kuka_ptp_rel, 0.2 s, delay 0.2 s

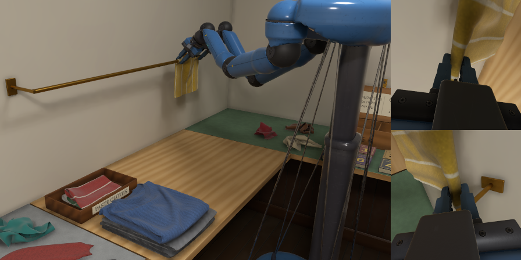R joints 13 50 92 9 -97 -98, 753 -340 477, 71 -1 -70, 70 0 71, 19. L joints -36 66 55 -24 -83 -60, 754 -159 476, 70 -1 -71, -71 1 -70, 19. Torso joints 751. Base. Camera -332 1453 769, 49 -80 -33, -85 -53 2

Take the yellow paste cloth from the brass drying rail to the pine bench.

R: PTP_REL {A1 0.04, A2 -0.03, A3 0.62, A4 0.05, A5 -0.58, A6 0.08}
R: GRIP(16.0)
L: PTP_REL {A1 -0.13, A2 -0.30, A3 0.92, A4 -0.06, A5 -0.60, A6 -0.16}
L: GRIP(15.8)
